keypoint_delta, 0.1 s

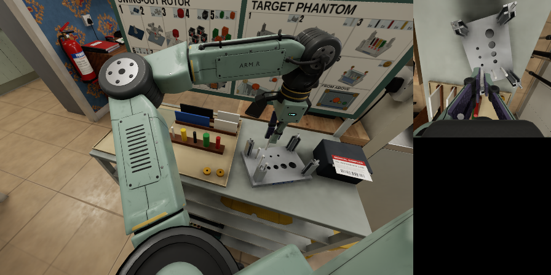R 208 359 338, -1 100 0, -13 -1 -99, 7. Base. Head -23 47. Camera 1347, 0 73 68, 100 0 0

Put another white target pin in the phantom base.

R502526499501500493503500507 B500500500
